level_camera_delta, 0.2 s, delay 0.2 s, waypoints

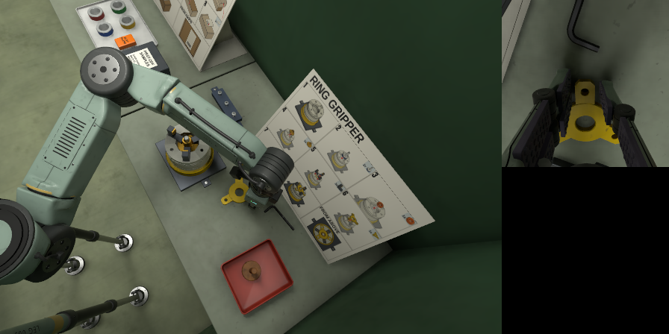R 94 731 179, 0 100 0, -48 0 -88, 30. Base. Camera 760, 10 93 35, 99 -11 0

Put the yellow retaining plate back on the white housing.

R499509500500501500500 B500500499
